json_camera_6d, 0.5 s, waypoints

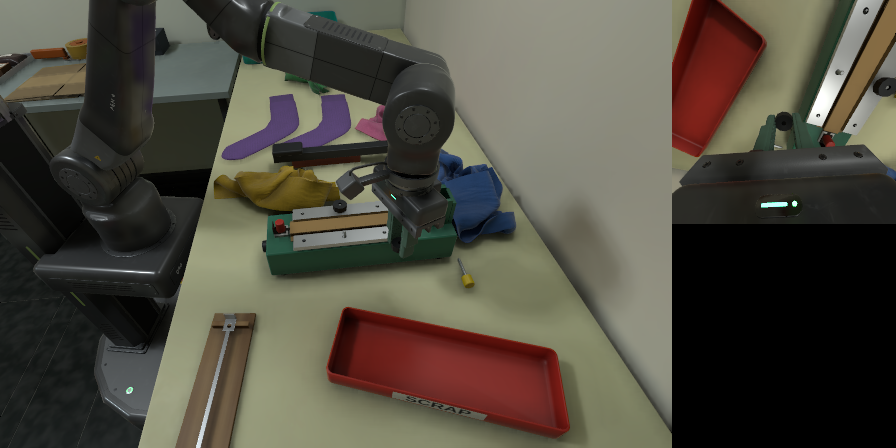R 101 29 560, 3 70 71, -45 -62 64, 23. Base. Camera 529, -4 -71 -71
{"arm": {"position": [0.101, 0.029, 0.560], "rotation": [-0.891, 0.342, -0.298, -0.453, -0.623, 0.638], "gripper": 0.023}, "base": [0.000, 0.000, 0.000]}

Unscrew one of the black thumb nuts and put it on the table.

{"arm": {"position": [0.121, 0.089, 0.608], "rotation": [-0.979, 0.168, -0.111, -0.198, -0.692, 0.694], "gripper": 0.000}, "base": [0.000, 0.001, 0.000]}
